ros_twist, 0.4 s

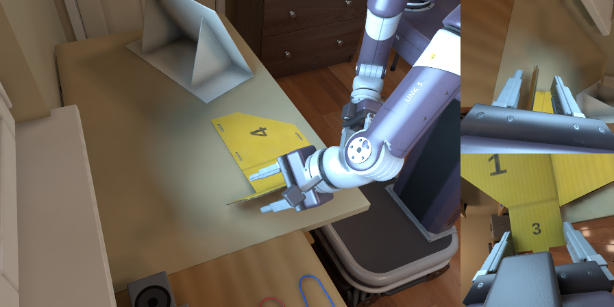R 335 75 51, 53 70 -48, 3 -58 -82, 86. L 619 172 156, 49 -48 -73, 5 -82 57, 50. Base. Camera 836 564 729, -25 -64 -73, -93 36 0

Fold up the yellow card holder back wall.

right_twist: {linear: {x: -0.001, y: 0.002, z: -0.002}, angular: {x: 0.00, y: 0.00, z: 0.00}}
right_gripper: {position: 0.080}
left_twist: {linear: {x: -0.005, y: 0.002, z: -0.009}, angular: {x: -0.02, y: 0.01, z: 0.00}}
left_gripper: {position: 0.010}
cmd_vel: {linear: {x: 0.000, y: 0.000}, angular: {z: 0.000}}
